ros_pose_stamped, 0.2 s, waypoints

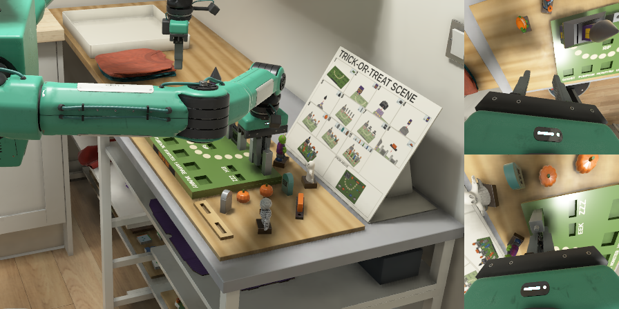R 664 50 855, 1 1 -100, -97 -26 -1, 7. L 496 387 985, 0 0 -100, -13 -99 0, 48. Base. Camera 294 -1576 1709, 16 88 -45, 99 -16 5
right_pose: {position: {x: 0.6644, y: 0.0500, z: 0.8555}, orientation: {x: -0.794, y: 0.608, z: 0.000, w: 0.004}}
right_gripper: {position: 0.0071}
left_pose: {position: {x: 0.4965, y: 0.3870, z: 0.9846}, orientation: {x: -0.998, y: 0.064, z: 0.000, w: 0.000}}
left_gripper: {position: 0.0481}
base: {forward: 0.0000, left: 0.0000, turn_left: 0.000}

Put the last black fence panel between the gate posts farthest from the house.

right_pose: {position: {x: 0.6647, y: 0.0501, z: 0.8481}, orientation: {x: -0.794, y: 0.608, z: -0.001, w: 0.004}}
right_gripper: {position: 0.0001}
left_pose: {position: {x: 0.4970, y: 0.3869, z: 0.9842}, orientation: {x: -0.998, y: 0.064, z: 0.001, w: 0.000}}
base: {forward: 0.0002, left: 0.0000, turn_left: 0.000}
